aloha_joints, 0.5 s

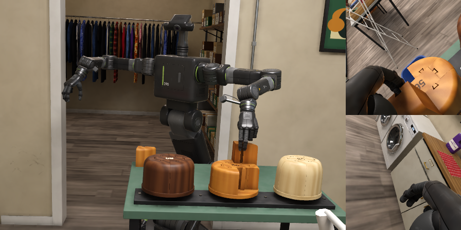R joints 95 89 -93 115 73 -59 31, 419 -419 263, 0 0 -100, 100 0 0, 70, tips 15 4 124, 24 89 125, 6 89 125, -10 41 66, -22 39 59. L joints 68 94 -75 91 70 -53 37, 398 625 214, -3 -1 -100, -85 -52 3, 44, tips 16 -18 124, 23 -78 125, 7 -76 125, -10 -43 56, -22 -42 51. Torso joints 386. Base. Camera 1750 1302 623, -78 -60 -20, -61 79 5
[1.178, 1.641, -1.313, 1.593, 1.230, -0.918, 0.650, 0.46, 0.016, -0.018, 0.124, 0.023, -0.078, 0.125, 0.007, -0.076, 0.125, -0.010, -0.043, 0.056, -0.022, -0.042, 0.051, 1.658, 1.558, -1.620, 2.011, 1.279, -1.029, 0.533, 0.73, 0.015, 0.004, 0.124, 0.024, 0.089, 0.125, 0.006, 0.089, 0.125, -0.010, 0.041, 0.066, -0.022, 0.039, 0.059, 0.386, 0.000, 0.000, 0.000]

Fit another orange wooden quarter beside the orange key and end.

[1.103, 1.627, -1.381, 1.595, 1.146, -0.776, 0.755, 0.30, 0.017, -0.041, 0.118, 0.023, -0.066, 0.123, 0.006, -0.064, 0.122, -0.010, -0.042, 0.056, -0.021, -0.041, 0.051, 1.658, 1.558, -1.621, 2.011, 1.279, -1.028, 0.532, 0.73, 0.015, 0.004, 0.124, 0.024, 0.089, 0.125, 0.006, 0.090, 0.125, -0.010, 0.041, 0.065, -0.021, 0.039, 0.058, 0.386, 0.000, 0.000, 0.000]
